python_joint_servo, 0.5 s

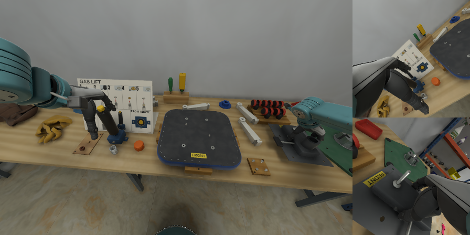R joints 93 62 -105 70 59 -84 115, 501 -591 865, 0 0 -100, -16 -99 0, 65, tips 15 8 125, 24 88 125, 7 88 125. L joints 130 64 -99 139 77 -82 76, 416 224 1081, 0 0 -100, -100 0 0, 96, tips 15 12 123, 21 -106 124, 4 -106 125. Torso joints 278. Base. Camera 163 0 1337, 72 1 -69, 1 -100 0
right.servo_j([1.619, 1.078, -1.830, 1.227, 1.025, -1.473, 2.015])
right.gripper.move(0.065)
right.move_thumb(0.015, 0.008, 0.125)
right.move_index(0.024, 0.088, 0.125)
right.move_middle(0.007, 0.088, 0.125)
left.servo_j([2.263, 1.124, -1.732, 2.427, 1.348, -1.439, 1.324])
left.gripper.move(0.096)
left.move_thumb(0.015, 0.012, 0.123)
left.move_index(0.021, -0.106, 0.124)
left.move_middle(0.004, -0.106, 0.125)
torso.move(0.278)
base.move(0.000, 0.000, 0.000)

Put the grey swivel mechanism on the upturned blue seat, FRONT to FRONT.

right.servo_j([1.759, 1.215, -1.847, 1.550, 0.943, -1.449, 1.807])
right.gripper.move(0.050)
right.move_thumb(0.018, 0.052, 0.113)
right.move_index(0.022, 0.063, 0.122)
right.move_middle(0.006, 0.065, 0.120)
left.servo_j([2.264, 1.127, -1.731, 2.430, 1.348, -1.440, 1.323])
